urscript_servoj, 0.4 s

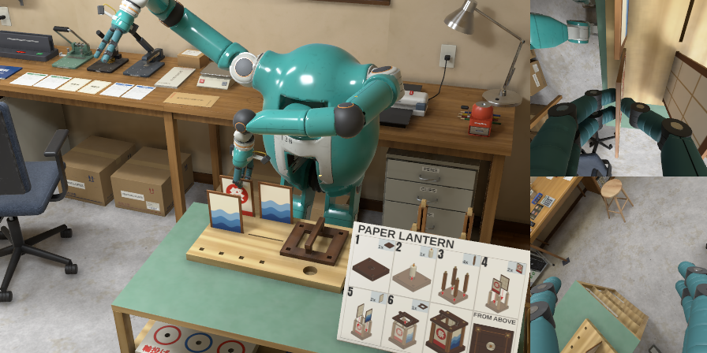R joints 41 120 1 97 -82 87 -25, 405 -522 525, 59 -29 -75, -68 -68 -28, 126, tips 0 -75 146, 12 74 147, -12 74 147. L joints 102 23 -82 94 -78 71 92, 347 -115 149, -12 -17 -98, 99 4 -13, 0, tips 0 9 146, 12 -8 146, -12 -7 147. Torso joints 481. Base. Camera 1924 715 1221, -78 -37 -51, -41 91 -3
servoj([0.7230, 2.0936, 0.0213, 1.6881, -1.4379, 1.5248, -0.4437]) # right
rq_move(0) # right
set_thumb([0.000, -0.075, 0.146]) # right
set_index([0.012, 0.074, 0.147]) # right
set_middle([-0.012, 0.074, 0.147]) # right
servoj([1.7864, 0.4075, -1.4316, 1.6421, -1.3620, 1.2444, 1.6066]) # left
rq_move(255) # left
set_thumb([0.000, 0.009, 0.146]) # left
set_index([0.012, -0.008, 0.146]) # left
set_middle([-0.012, -0.007, 0.147]) # left
set_torso([0.481])
set_base([0.000, 0.000, 0.0000])

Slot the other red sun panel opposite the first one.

servoj([0.7240, 2.0933, 0.0207, 1.6881, -1.4380, 1.5251, -0.4437]) # right
servoj([1.7955, 0.4117, -1.4228, 1.6430, -1.3516, 1.2536, 1.6065]) # left
set_thumb([0.000, -0.009, 0.136]) # left
set_index([0.012, 0.005, 0.140]) # left
set_middle([-0.012, 0.007, 0.140]) # left
set_base([0.000, 0.000, -0.0002])
